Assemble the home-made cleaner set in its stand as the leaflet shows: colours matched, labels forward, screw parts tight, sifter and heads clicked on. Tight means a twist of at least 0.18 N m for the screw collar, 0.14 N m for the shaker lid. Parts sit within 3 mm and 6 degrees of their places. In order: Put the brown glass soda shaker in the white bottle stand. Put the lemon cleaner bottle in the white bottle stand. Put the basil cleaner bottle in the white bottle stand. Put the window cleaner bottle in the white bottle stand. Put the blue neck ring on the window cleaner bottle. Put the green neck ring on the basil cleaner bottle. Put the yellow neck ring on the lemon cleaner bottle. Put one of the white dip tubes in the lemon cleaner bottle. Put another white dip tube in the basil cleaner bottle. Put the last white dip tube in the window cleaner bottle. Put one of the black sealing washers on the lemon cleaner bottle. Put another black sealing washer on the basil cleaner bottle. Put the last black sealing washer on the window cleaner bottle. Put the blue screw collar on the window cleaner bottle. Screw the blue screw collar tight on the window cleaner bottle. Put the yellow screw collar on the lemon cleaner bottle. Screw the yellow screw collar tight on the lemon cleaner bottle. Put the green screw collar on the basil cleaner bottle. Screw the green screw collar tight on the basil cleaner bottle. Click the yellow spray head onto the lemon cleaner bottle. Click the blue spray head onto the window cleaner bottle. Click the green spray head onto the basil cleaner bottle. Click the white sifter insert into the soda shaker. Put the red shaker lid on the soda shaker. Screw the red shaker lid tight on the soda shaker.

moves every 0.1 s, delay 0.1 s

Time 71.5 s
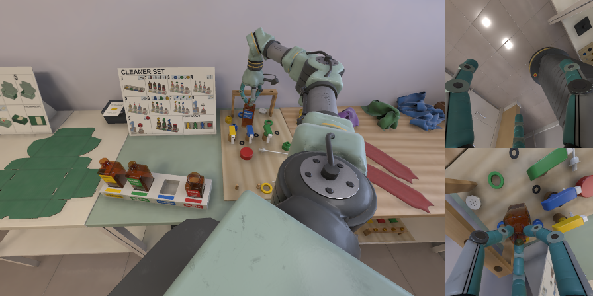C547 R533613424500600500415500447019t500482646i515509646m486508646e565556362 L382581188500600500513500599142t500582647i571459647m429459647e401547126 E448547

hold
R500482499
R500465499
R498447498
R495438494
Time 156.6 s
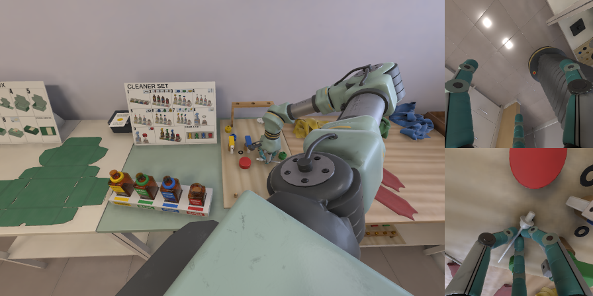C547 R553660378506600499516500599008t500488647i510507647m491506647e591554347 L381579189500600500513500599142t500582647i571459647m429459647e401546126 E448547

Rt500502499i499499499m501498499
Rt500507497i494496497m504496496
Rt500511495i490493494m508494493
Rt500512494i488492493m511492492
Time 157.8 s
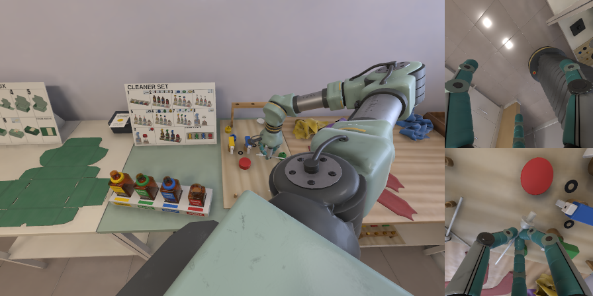C547 R548647372505600499516500599002t500489647i506505645m494505645e596551341 L381580189500600500513500599142t500582647i571459647m429459647e401546126 E448547

R469518455500500501500
R470523454
R473526459m507491495
R479528467500500501500
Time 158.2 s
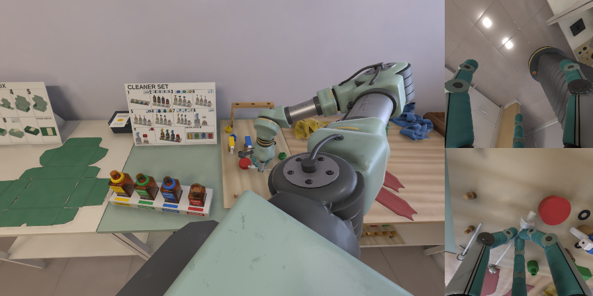C547 R539653358504600499516500599002t500489647i507505645m494505645e592554345 L381580189500600500513500599142t500582647i571459647m429459647e401546126 E448547

R486525478
R494516488
R498507495500500501500
Rt500511494i494491495
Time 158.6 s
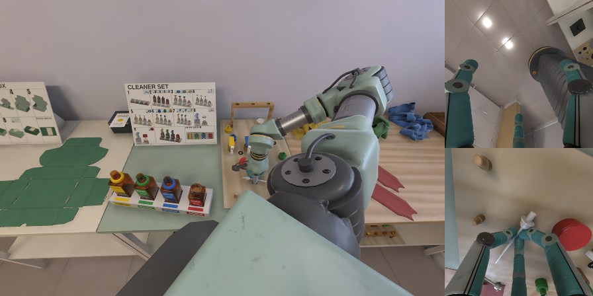C547 R535660352504600499516500599002t500489647i506505645m494504646e588557349 L381580189500600500513500599142t500582647i571459647m429459647e401546126 E448547

hold
hold
hold
Ri491494494m510494494
hold
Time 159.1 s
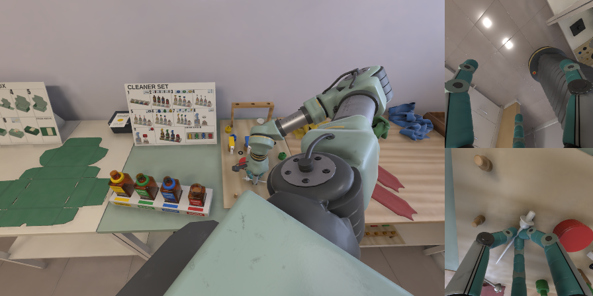C547 R535660352503600499516500599002t500488647i507504645m494504646e588557349 L381580189500600500513500599142t500582647i571459647m429459647e401546126 E448547

R501499501
hold
hold
hold
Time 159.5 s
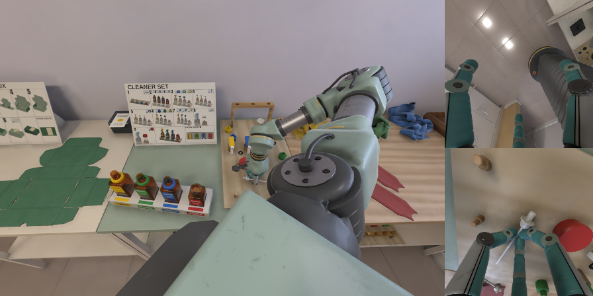C547 R535660353503600499516500599002t500489647i506505645m494505646e588557349 L381580189500600500513500599142t500582647i571459647m429459647e401546126 E448547

hold
Rt500509496i493494495m508494495
Rt500502498i500499498m500498498
Rt500494499i508503500m492503500
Rt500492500i510505501m489505501
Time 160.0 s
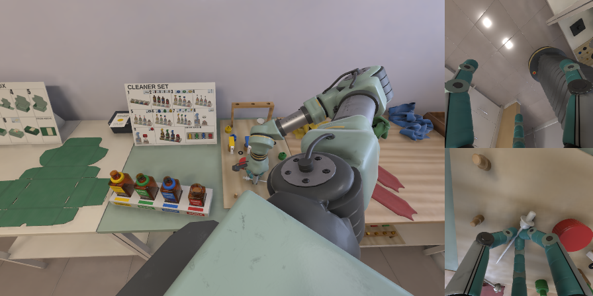C547 R535660353503600499516500599006t500487646i508506645m493506645e588557349 L381580189500600500513500599142t500582647i571459647m429459647e401546126 E448547

Rt500492500i511505502m488505501
Ri506503502m493503502
Rt500499501i502501501m497501501
Rt500500501
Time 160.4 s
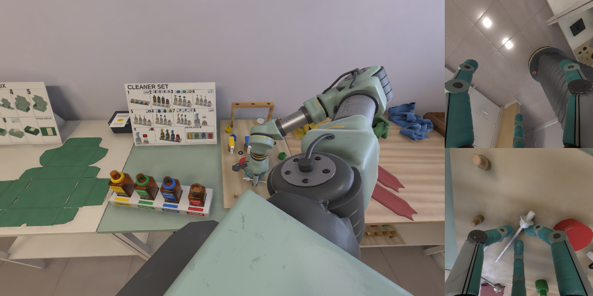C547 R535660353503600499516500599025t500480647i518510647m482510647e588557349 L381580189500600500513500599142t500582647i571459647m429459647e401546126 E448547

R499492498500506500500
R497481497501516500500
R494472495501532501500t500498500i501501500m499501500
R491471493502548501500
R489475491502560501500t500497500i503501500m498501500
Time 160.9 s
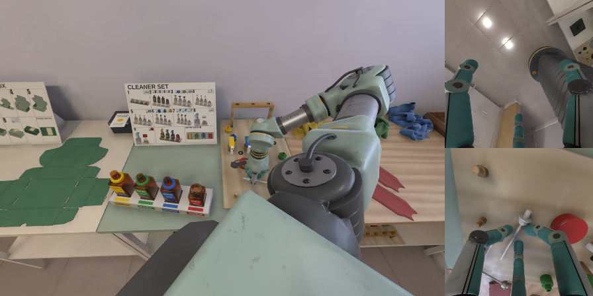C547 R534655352503600499535500594026t500479647i518510647m482510647e590555347 L381580189500600500513500599142t500582647i571459647m429459647e401546126 E448547

R488478490502566501500i502501500e503502497 Le498500501
R488480490501566501500i502501500m498501500
R488482491501564501500
R489484492500557501500t500499500i502501500
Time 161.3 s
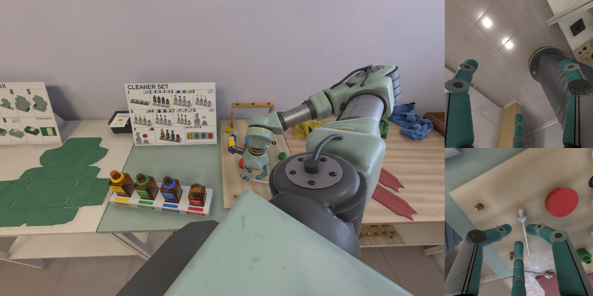C547 R530648349501600500587499549031t500477647i520512647m480511647e591555346 L381580189500600500513500599142t500582647i571459647m429459647e401547126 E448547

R491486493500549501500
R493489494500539501500
R495491495500530501500
R497494497501520501500
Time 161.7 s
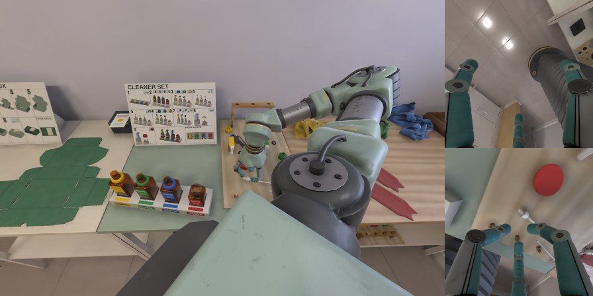C547 R527644347500600500600500497033t500476647i522512647m479512647e591555347 L381580189500600500513500599142t500582647i571459647m429459647e401547126 E448547

hold
R500498499t500500499
R501499499500501500500
hold
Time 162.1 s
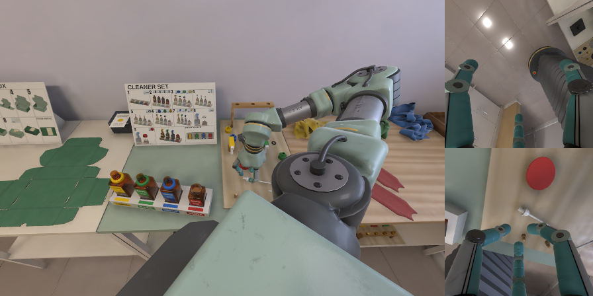C547 R526643347500600500599500484033t500476646i522512647m479512647e591555347 L381580189500600500513500599142t500582647i571459647m429459647e401547126 E448547

hold
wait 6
R498511506500501500500
R495523513
R494534518500502500500
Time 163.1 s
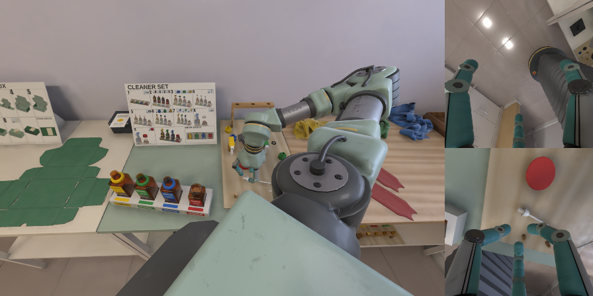C547 R526646348500600500599500484033t500476646i522512647m479512647e589556348 L381580189500600500513500599142t500582647i571459647m429459647e401547127 E448547

R494537519500502500500
R496535514
R498531508
R500521502
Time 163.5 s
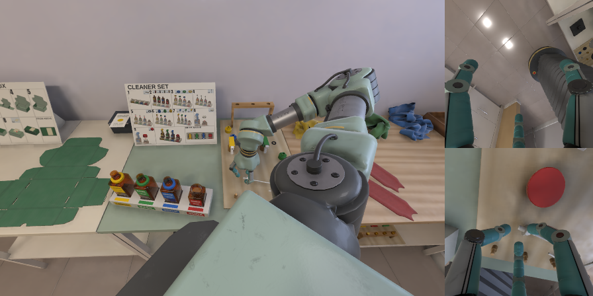C547 R524657353500600500598500482033t500476646i522512647m479512647e583560352 L381580189500600500513500599142t500582647i571459647m429459647e401547126 E448547

hold
hold
hold
hold
Rt500504500i496498499m505498499
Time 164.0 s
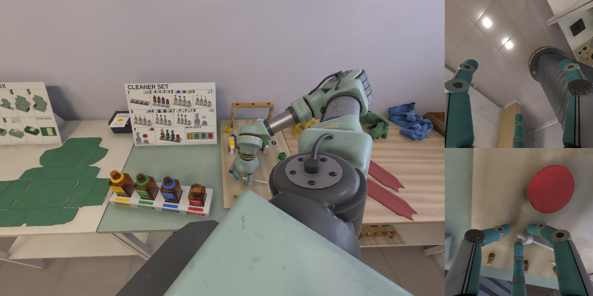C547 R524660353500600500598500482033t500476646i522512647m479512647e581561353 L381580189500600500513500599142t500582647i571459647m429459647e401547126 E448547

Ri495497499m506497499
Rt500504500i495497500
Rt500504500i501500500m501500500
Rt500504500i501501500m499501500
